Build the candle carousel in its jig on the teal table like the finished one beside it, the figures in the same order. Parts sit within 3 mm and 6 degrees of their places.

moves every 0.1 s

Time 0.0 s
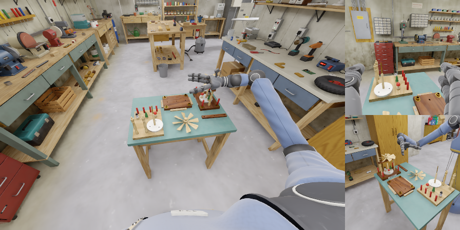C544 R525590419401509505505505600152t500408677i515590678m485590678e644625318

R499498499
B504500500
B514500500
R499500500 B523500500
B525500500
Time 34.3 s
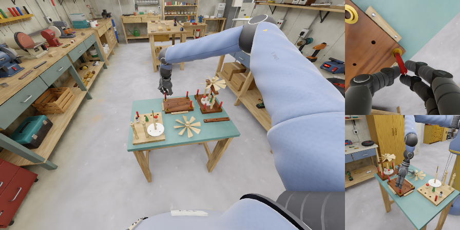C544 R481640466494592538425471559001t500486676i515513678m485505675e574520384

R498504499500500499500
R499504499
R499504499
R500503499
hold
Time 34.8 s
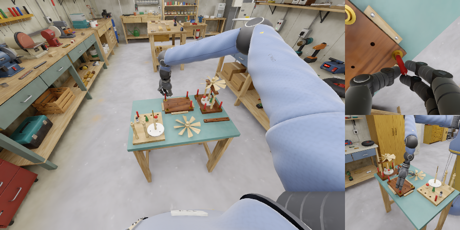C544 R480642466495592538424472559001t500486676i515513678m485505675e572521385

hold
R499499499
hold
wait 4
R500499499t500503499i500494498
Rt500501500i500499500
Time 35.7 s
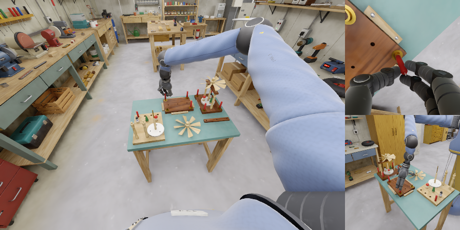C544 R480642466495592538424472559001t500486676i515513678m485505675e572521385

Rt500499500i500501500m500501500
Rt500497500i500502500m500503500
Rt500496500i500503500m500504500
hold
Rm500504501
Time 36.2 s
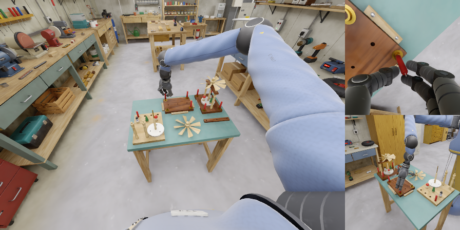C544 R480643466495592538424472559008t500482676i515517679m485508675e572522385

Rm500507501
R499492498t500495500i500506499m500513502
R499478498t500494500m500512502
R494468495500499500500
R483469484500497500500m500504501
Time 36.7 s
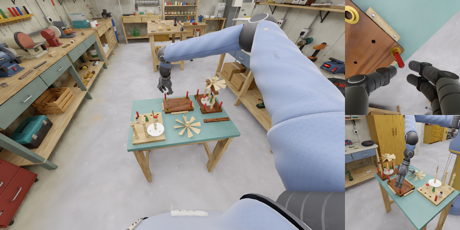C544 R480637465495592538424472559021t500477676i515521678m485520677e574518384

R472478472500495499500e488487499
R463487464500493500500e484490500
R459494460499491500500m500501500e483495501
R458498458499490500500e482499502
R459501458499490500500e482500502
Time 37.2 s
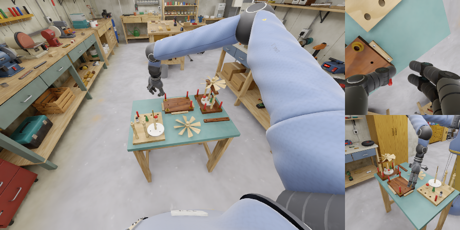C544 R461629447490592537417472548025t500475676i515523678m485523678e566512384

R459503458499490501500e479504503
R459504459499490501500e477505503
R458505458499490500500e476504502
R460506460499491500500e474506502
R464507464499493500500e476507502
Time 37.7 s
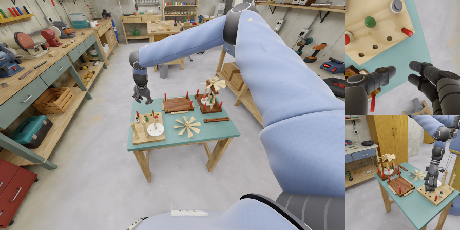C544 R441631427484593534410472534025t500475676i515523678m485523678e553512384

R471508471499494501500e480508502
R479508479
R488506487500498500500
hold
hold
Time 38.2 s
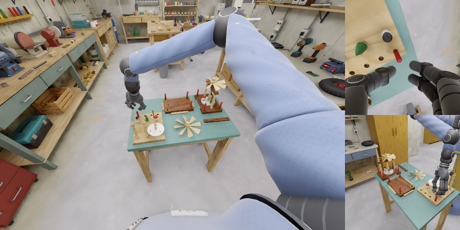C544 R430636415481593532408472527025t500475676i515523678m485523678e546514385

hold
hold
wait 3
R500499499
hold
hold
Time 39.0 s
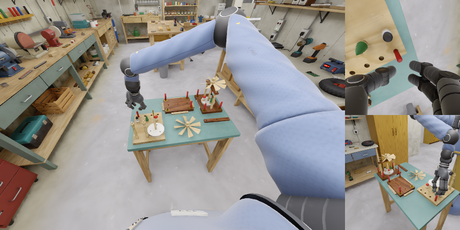C544 R430636415481593531408472527025t500475676i515523678m485523678e546514385

R499499499
R499500499
R499508499
R499518498499500501500t500502500i500498500m500498500
R499521498t500501500i500499500m500499500
R500518499e498512502
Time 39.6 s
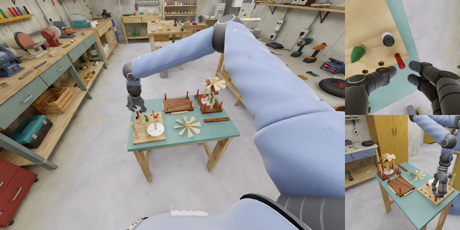C544 R430643415480593530408472527023t500477676i515522678m485522678e546520386

R500511499t500501500m500499500e497507501
R499504499t500504499i500497499m500497499e498506501
R499500498t500501500i500500501m500501500
Rt500502500i500498500m500498500
Rt500500501i500500501m500500501
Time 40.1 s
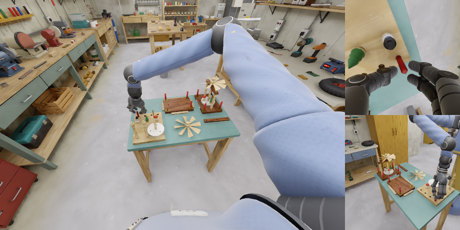C544 R430646415480593531408471527019t500479676i515521678m485521678e546521386

Ri500499500m500499500
Rt500504499i500496499m500497499
Rt500505500i500495500m500495500
Ri500495500
Rt500503501i500496501
Rt500504500i500495500m500495500
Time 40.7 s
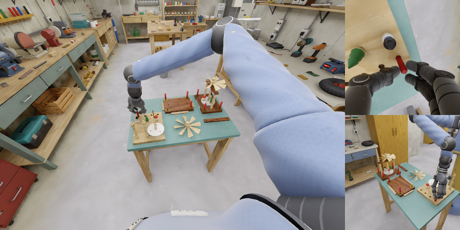C544 R430646415480593530408471527010t500484677i515516678m485516678e546521386

Rt500505500i500495500m500495500
Rt500500499i500499499m500495500
Rt500499500m500495500
Rm500495500
Rt500504499i500497499m500499499
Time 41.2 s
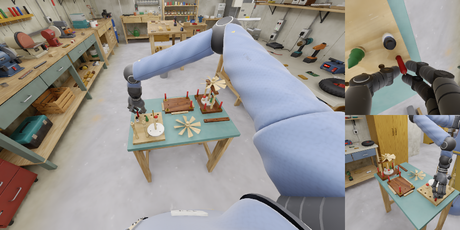C544 R430646415480593530408471527006t500484677i515515678m485509678e546521386

Rt500507497i500494498m500498498
Rt500510496i500492497m500497497
hold
Ri500491497
hold
Rm500499500
R499498499
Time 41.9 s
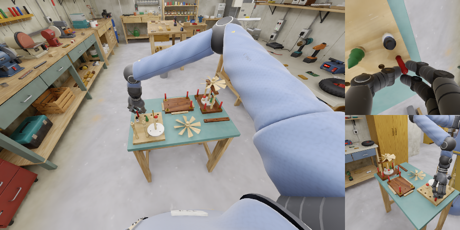C544 R430646415480593530408471527001t500487676i515515678m485506675e546521386

R499490499
R500480500
R514478504
R531482509500501499500e530488498
R544487513e541492498
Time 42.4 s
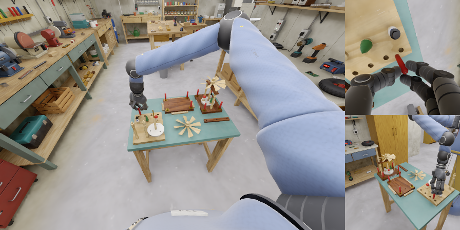C544 R437638417480593531408472528000t500487676i515515678m485505675e553516385

R551489516500501500500e549493496
R554492517500501500500e549498495
R554493517500501499500e549498493
R553493516e549498491
R552494516500501500500e547500490
